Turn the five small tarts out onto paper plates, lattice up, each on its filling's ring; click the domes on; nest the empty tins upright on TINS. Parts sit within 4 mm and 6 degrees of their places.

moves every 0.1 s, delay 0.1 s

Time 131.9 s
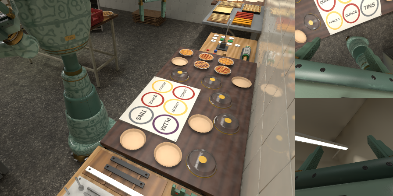C541 R378524400488405471401513500110e314582431 L507578498504600493412500453110e497522574

R531480572445556531500e480468486
R534505564441557524500e478467488
R534528550438557517500e477467491
R531543534434552509500e478468494
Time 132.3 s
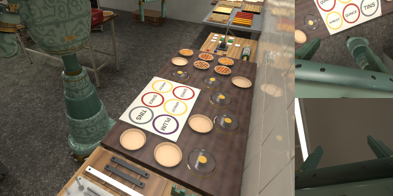C541 R392525427534418545432511572110e305569427 L507578498504600493412500453110e497522574

R523545526435536504500e486468494
R515543531443513503500e498469492
R509543537453495507500e509470490
R503545533458488511500e512472491
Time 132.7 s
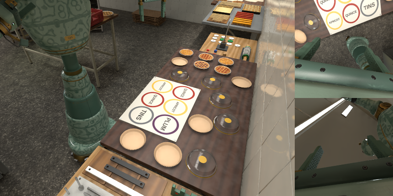C541 R400544441553477581448567553110e304556423 L507578498504600493412500453110e497522574

R497547522460487513500e513470492
R492548509461489514500e511472494
R488545496462490514500e509473496
R485540485463491514500e508470497
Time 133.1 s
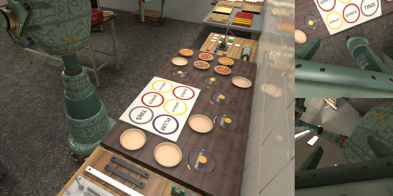C541 R397565445536536586429570501110e308544421 L507578498504600493412500453110e497522574

R484535475464493513500e506471499
R484529467465494510500e502473501
R484523460466494506500e500475502
R484517455467493503500
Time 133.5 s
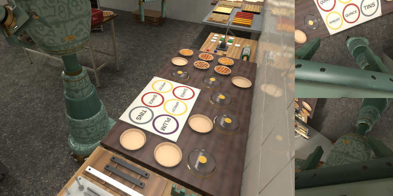C541 R389578432520579558421548462110e309533421 L507578498504600492412500453110e497522574

R484511453469492502500
R485506454471492501500
R487501457474492502500
R488497462478493502500
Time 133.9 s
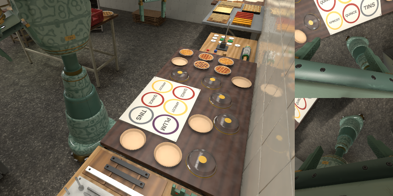C541 R382581412512597522427524437110e307527422 L507578498504600493412500453110e497522574

R489495468481494502500
R490495473484495502500e497489503
R492495478488496502500
R494495484491497502500
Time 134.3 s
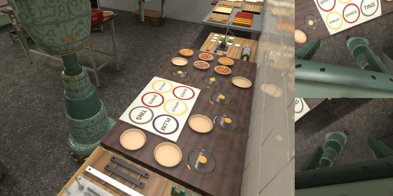C541 R378579399508600500431505427110e305523424 L507578498504600492412500453110e497522574

R496497490494498502500
R498498496497499501500
hold
hold
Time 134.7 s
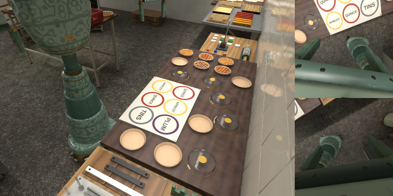C541 R377578397506600494433500426110e305522424 L507578498504600493412500453110e497522574

R500500500
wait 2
R500503501e499505500 L500502500e501506501
R500507501e499511499 L500507500e501512501
R499511500e499515499 L500511501e501516501
